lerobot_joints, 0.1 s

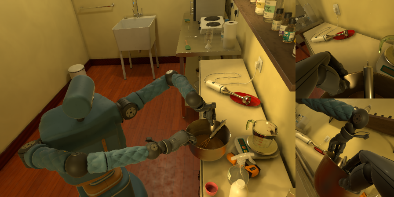R joints 123 -23 -110 64 -131 -4 -110, 479 387 108, 4 62 -78, 12 77 62, 1, tips 17 39 123, 25 59 124, 6 55 126, -14 59 120. L joints 17 102 11 113 73 -110 141, 460 577 110, 32 5 -94, 45 -89 11, 0, tips 16 -39 123, 24 -51 125, 6 -52 123, -13 -41 62. Torso joints 167. Camera 1016 -96 885, -72 40 -57, 56 82 -13
{"right_j1.pos": 122.9, "right_j2.pos": -22.8, "right_j3.pos": -109.8, "right_j4.pos": 64.0, "right_j5.pos": -131.4, "right_j6.pos": -3.7, "right_j7.pos": -110.1, "right_grip.pos": 1, "right_thumb_x.pos": 17.4, "right_thumb_y.pos": 39.0, "right_thumb_z.pos": 123.1, "right_index_x.pos": 24.6, "right_index_y.pos": 58.7, "right_index_z.pos": 124.5, "right_middle_x.pos": 5.6, "right_middle_y.pos": 55.0, "right_middle_z.pos": 125.5, "right_ring_x.pos": -13.7, "right_ring_y.pos": 59.3, "right_ring_z.pos": 120.5, "left_j1.pos": 17.1, "left_j2.pos": 102.3, "left_j3.pos": 10.7, "left_j4.pos": 113.3, "left_j5.pos": 73.0, "left_j6.pos": -109.8, "left_j7.pos": 141.1, "left_grip.pos": 0, "left_thumb_x.pos": 15.8, "left_thumb_y.pos": -39.0, "left_thumb_z.pos": 123.0, "left_index_x.pos": 23.9, "left_index_y.pos": -51.4, "left_index_z.pos": 124.6, "left_middle_x.pos": 5.6, "left_middle_y.pos": -51.8, "left_middle_z.pos": 122.7, "left_ring_x.pos": -13.3, "left_ring_y.pos": -40.7, "left_ring_z.pos": 61.7, "t1.pos": 166.7}

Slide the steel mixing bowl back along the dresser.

{"right_j1.pos": 122.4, "right_j2.pos": -22.4, "right_j3.pos": -109.2, "right_j4.pos": 64.3, "right_j5.pos": -131.7, "right_j6.pos": -3.2, "right_j7.pos": -110.5, "right_grip.pos": 4, "right_thumb_x.pos": 17.4, "right_thumb_y.pos": 37.1, "right_thumb_z.pos": 123.1, "right_index_x.pos": 24.6, "right_index_y.pos": 60.1, "right_index_z.pos": 124.4, "right_middle_x.pos": 5.6, "right_middle_y.pos": 56.5, "right_middle_z.pos": 124.9, "right_ring_x.pos": -13.7, "right_ring_y.pos": 60.5, "right_ring_z.pos": 120.3, "left_j1.pos": 17.2, "left_j2.pos": 102.3, "left_j3.pos": 10.8, "left_j4.pos": 113.2, "left_j5.pos": 73.0, "left_j6.pos": -109.9, "left_j7.pos": 141.0, "left_grip.pos": 0, "left_thumb_x.pos": 21.5, "left_thumb_y.pos": -72.3, "left_thumb_z.pos": 105.6, "left_index_x.pos": 22.3, "left_index_y.pos": -32.6, "left_index_z.pos": 115.4, "left_middle_x.pos": 5.6, "left_middle_y.pos": -40.0, "left_middle_z.pos": 115.3, "left_ring_x.pos": -13.2, "left_ring_y.pos": -40.7, "left_ring_z.pos": 59.6, "t1.pos": 166.7}
